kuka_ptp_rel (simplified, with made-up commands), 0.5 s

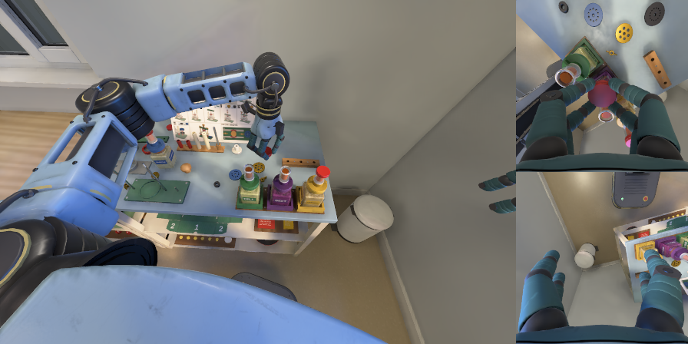R joints 0 110 31 117 -58 106 127, 343 -336 413, 0 0 -100, 0 100 0, 112, tips 19 -66 131, 19 66 131, -19 66 131, -19 -66 131. L joints 89 34 -83 97 -90 97 38, 476 112 242, -1 1 -100, 90 -43 -1, 16, tips 20 16 129, 19 -16 130, -19 -16 130, -19 17 130. Torso joints 762. Base. Head 18 54. Camera 123 21 632, 56 18 -81, 31 -95 0

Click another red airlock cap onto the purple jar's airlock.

R: PTP_REL {A1 -0.01, A2 -0.04, A3 -0.03, A4 -0.04, A5 -0.05, A6 0.01, A7 -0.05}
L: PTP_REL {A1 -0.01, A2 -0.96, A3 -0.28, A4 -0.97, A5 -0.14, A6 -0.25, A7 -0.01}
L: GRIP(1.7)
